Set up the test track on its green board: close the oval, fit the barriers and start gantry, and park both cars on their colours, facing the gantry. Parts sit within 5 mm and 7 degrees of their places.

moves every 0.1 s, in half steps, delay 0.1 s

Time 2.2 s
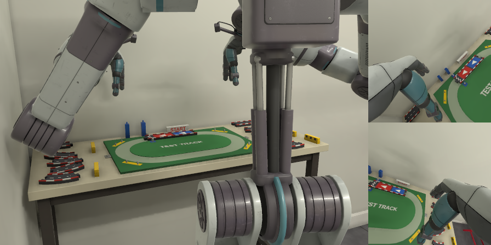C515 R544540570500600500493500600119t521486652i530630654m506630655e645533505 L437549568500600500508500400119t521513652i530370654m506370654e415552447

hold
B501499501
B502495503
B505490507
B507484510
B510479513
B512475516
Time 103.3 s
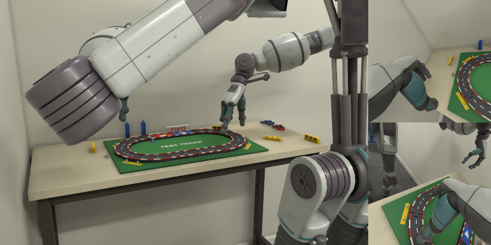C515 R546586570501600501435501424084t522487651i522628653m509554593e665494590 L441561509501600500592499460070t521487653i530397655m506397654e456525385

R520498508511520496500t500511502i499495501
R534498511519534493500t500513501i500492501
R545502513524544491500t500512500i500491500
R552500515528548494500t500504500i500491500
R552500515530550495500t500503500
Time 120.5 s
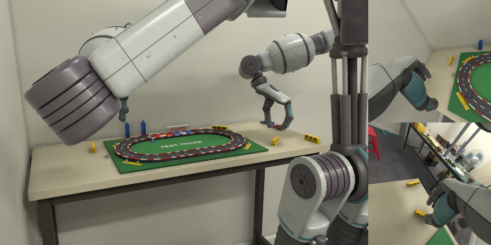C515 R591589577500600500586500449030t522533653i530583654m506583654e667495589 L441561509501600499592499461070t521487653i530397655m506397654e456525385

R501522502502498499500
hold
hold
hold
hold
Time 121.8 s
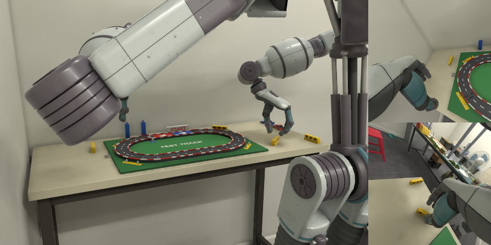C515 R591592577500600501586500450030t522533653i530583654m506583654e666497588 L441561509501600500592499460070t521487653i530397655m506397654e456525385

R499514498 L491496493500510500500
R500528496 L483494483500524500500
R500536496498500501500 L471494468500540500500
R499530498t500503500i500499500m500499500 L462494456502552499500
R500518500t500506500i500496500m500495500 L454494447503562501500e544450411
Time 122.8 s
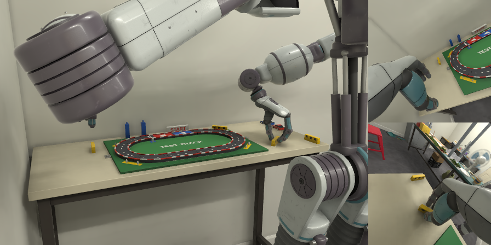C515 R591599577500600500586500450014t522541654i530576655m506575654e665501587 L426561493500600500543500410070t521487653i530397655m506397654e466507359

Rt499500500i500495500m500495500 L494518496
R500496500t500504498i500498499m500499499
R497482499t501512496i500494497m500498498
R492464496501502502500t502520493i500491496m500497497
R467452487500512500500t501519494i500489497m501495498
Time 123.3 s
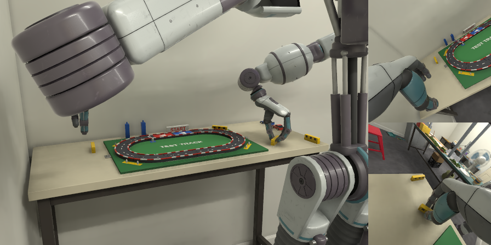C515 R590597577499600500586501450010t522543653i530574654m505573654e666499588 L424563492500600500538500408070t521487653i530397655m506397654e466507359

R439452474500520500500i500489496e459494511
R409464462500526500500e434506512
R397480458500530500500m500493497e424518507
R391490455500534500500e421528500
R391494455498534501500e421528495
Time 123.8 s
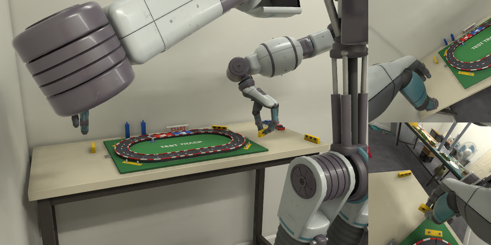C515 R571588569500600501574501433009t522545653i530573654m506574654e651502589 L424564492500600500538500408070t521487653i530397655m506397654e466507359

R391494455498534501500e422528491 L502498499
R393496454498534501500e423528488
R391496453501534502500e427526487
R391496455501534502500e427522487
R391494453499534503500e428522484
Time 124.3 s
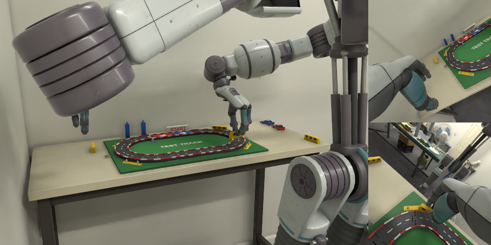C515 R544587557500600501551501414009t522545653i530573654m506574654e630508587 L424563492500600500538500408070t521487653i530397655m506397654e466507359

R393494454499534503500e429520482
R393494454499534503500e430520477
R391494455501534502500e429518475
R391496455501534502500e428516473
R391496453501534502500t502517494e430514473
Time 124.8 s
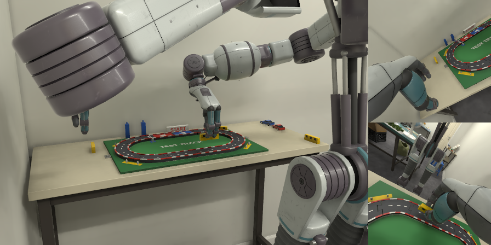C515 R516585546501600500524500403009t522545653i530573654m506574654e611512581 L424563492500600500538500408070t521487653i530397655m506397654e466507359

R391496455501534502500e431512470
R391496455501534504500e431510468
R391494455500534504500e432508468
R391494455500534504500e432506466
R391496455501534502500
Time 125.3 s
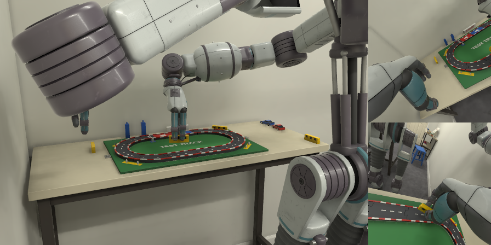C515 R489583534500600500495500400009t522545653i530573654m506574654e593514573 L424563492500600500538500408070t521487653i530397655m506397654e466507359

R391496455501532502500
R393500454501532504500
R397506458501532504500e436500455
R412518465501528504500e443502457
R430530473501522502500e456508461
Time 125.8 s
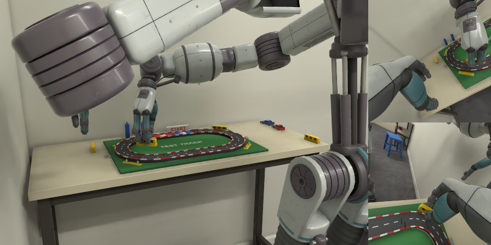C515 R462583523501600500467500405009t522545653i530573654m506574654e575515561 L424563492500600500538500408070t521487653i530397655m506397654e466507359

R460542485501514502500e476518470
R483540494
R499524503
R503510501
hold
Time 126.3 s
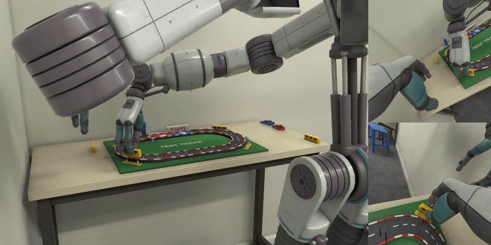C515 R455591520500600500460500408009t522545653i530573654m506574654e571518556 L424563492500600500538500408070t521487653i530397655m506397654e466507359

Rt503517494
hold
hold
hold
hold
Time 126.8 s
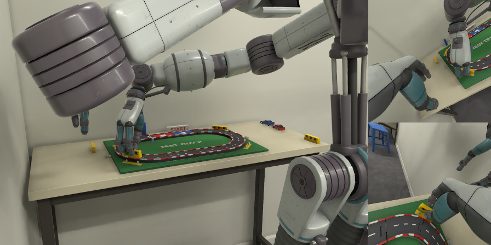C515 R455591520500600500460500408009t522545653i530574654m506573654e571518557 L424563492500600500538500408070t521487653i530397655m506397654e466507359

hold
L500502500
hold
L500502500
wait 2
R499504503499500503500
R500510506498500505500
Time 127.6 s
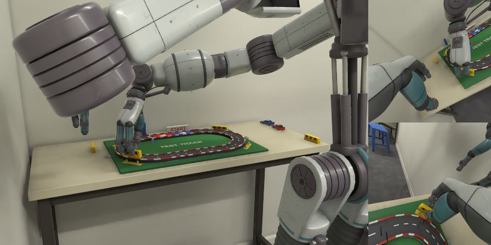C515 R455591520499600500460500408009t522545653i530574654m506573654e571518556 L424564492500600500538500408070t521487653i530397655m506397654e466507359

R501512508498498505500
R502512506498498505500
R501508504
R501508502501502502500
R500508500501506502500
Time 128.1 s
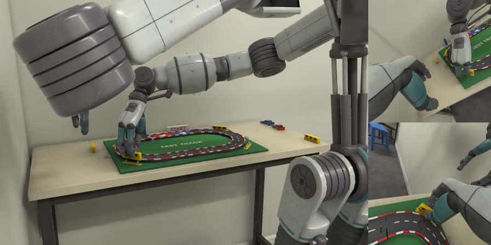C515 R455594521496600498461497408009t522545653i530574654m506573654e573520556 L424564492500600500538500408070t521487653i530397655m506397654e466507359

R500510500500508500500
R500510500500494500500
R498506501500480500500 L500500500
R499506498500488500500
R500506500500506500500
